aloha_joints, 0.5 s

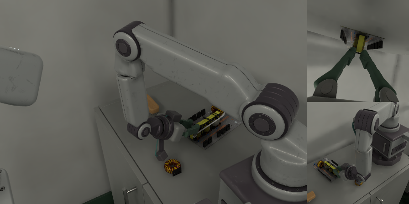R joints -27 73 111 -77 58 4, 353 -21 59, 18 -84 -52, 98 21 0, 12. Camera -257 387 721, 72 -34 -61, -47 -88 -6
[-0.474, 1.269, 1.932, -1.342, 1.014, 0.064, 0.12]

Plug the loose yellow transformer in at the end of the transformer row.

[-0.474, 1.260, 1.938, -1.340, 1.015, 0.061, 0.27]
